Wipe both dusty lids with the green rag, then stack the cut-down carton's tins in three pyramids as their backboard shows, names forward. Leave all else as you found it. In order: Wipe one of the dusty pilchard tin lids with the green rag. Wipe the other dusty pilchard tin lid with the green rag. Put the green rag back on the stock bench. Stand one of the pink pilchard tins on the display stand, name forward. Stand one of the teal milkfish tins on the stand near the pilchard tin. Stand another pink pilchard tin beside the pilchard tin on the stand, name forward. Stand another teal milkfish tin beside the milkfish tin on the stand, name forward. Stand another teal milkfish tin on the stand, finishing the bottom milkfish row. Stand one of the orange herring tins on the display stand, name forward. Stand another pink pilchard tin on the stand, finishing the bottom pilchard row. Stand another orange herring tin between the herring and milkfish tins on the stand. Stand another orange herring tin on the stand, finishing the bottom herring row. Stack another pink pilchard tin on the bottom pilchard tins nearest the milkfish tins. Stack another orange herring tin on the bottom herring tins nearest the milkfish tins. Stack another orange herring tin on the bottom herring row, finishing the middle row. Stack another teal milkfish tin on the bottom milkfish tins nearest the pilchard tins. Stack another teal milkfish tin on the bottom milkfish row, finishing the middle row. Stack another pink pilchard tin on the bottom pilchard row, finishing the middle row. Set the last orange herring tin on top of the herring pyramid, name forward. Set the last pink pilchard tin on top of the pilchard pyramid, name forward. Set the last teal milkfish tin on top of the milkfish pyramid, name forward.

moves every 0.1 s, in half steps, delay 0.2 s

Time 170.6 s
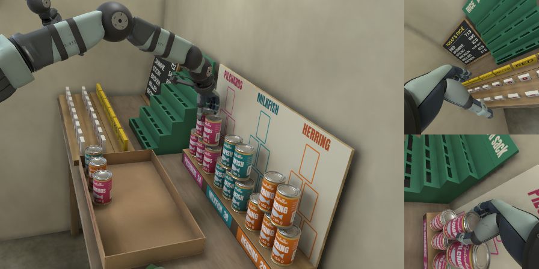C525 R514617537500600500545500589048t513508605i518568606m503569605r489563602e451540476 L391592586499600500439499421081t513510603i518411604m503411605r489410602e313515552

Rt500498500i500503500m500503500r500503500
Rt500494500i500506500m500506500r500508500
Rt500493500i500508500m500508500r500513500
Rt500495500m500505500
Rt500498500
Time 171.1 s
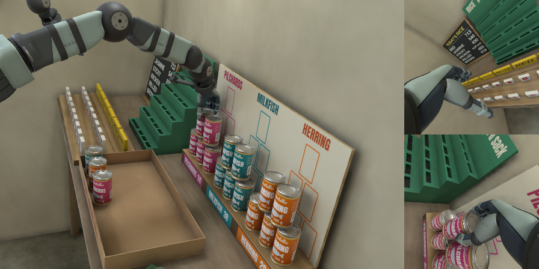C525 R514616537501600500545500589055t513505604i518572606m503573605r489567603e451540476 L391592586499600500439499421081t513510603i518411604m503411605r489410602e313515552

R498496498
R498476498t500501500
R493454495
R471442485
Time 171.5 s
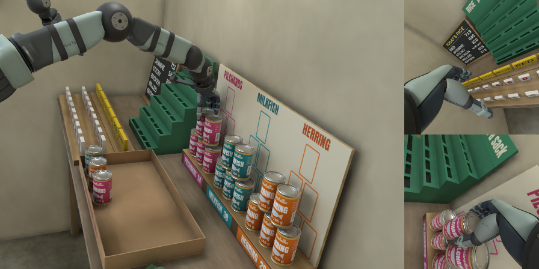C525 R514616537500600500545500589064t513500604i518577606m503577605r489577602e451540476 L391592586499600500439499421081t513510603i518411604m503411605r489410602e313515552

R444444474500498500500
R419468463500492500500
R405500453498486502500
R402526448498478502500
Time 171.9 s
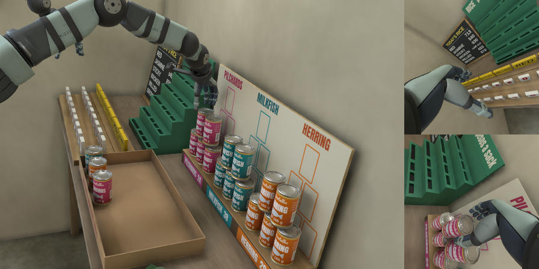C525 R509606535501600500545499589064t513501604i518578606m503577605r489578602e446529475 L391592586499600500439499421081t513510603i518411604m503411605r489410602e313515552

R406540445498472500500
R408546444500468500500
R408546446500466502500
R406546447498466502500
